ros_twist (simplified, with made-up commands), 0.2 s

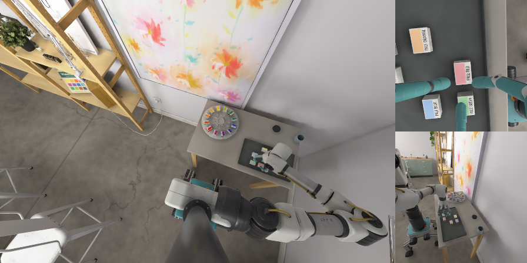R 345 -323 49, 0 0 -100, -79 62 0, 35, tips 0 -24 199, 21 12 200, -21 12 200. Base. Camera 34 7 1129, 34 12 -93, 31 -95 -1

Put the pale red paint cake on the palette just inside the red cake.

twist: {linear: {x: -0.018, y: -0.043, z: -0.016}, angular: {x: 0.01, y: 0.00, z: 0.26}}
gripper: {position: 0.035}
thumb: {thumb_x: 0.000, thumb_y: 0.000, thumb_z: 0.000}
index: {index_x: 0.000, index_y: 0.000, index_z: 0.000}
middle: {middle_x: 0.000, middle_y: 0.000, middle_z: 0.000}
cmd_vel: {linear: {x: 0.000, y: 0.000}, angular: {z: 0.00}}
